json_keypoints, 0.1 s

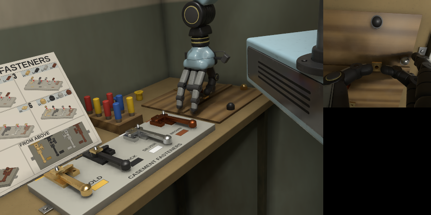R 643 238 40, -1 1 -100, -70 71 1, 16, tips 0 -22 158, 30 94 176, 0 18 160, -30 95 176. Base. Camera -372 403 401, 94 -1 -35, -6 -99 -11
{"arm": {"points": [643.9, 237.0, 160.1, 655.4, 225.1, 39.8, 629.9, 251.0, 40.3], "thumb": [0.0, -21.8, 157.8], "index": [30.3, 94.1, 176.3], "middle": [0.0, 17.8, 160.0], "ring": [-30.3, 95.0, 175.6]}, "base": [0.0, 0.0, 0.000]}

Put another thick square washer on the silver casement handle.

{"arm": {"points": [635.9, 246.1, 177.9, 642.2, 239.4, 57.7, 627.1, 254.7, 58.0], "thumb": [0.0, -16.0, 154.6], "index": [30.3, 94.3, 176.1], "middle": [0.0, 7.9, 155.0], "ring": [-30.3, 94.6, 175.7]}, "base": [-0.1, 0.0, 0.000]}
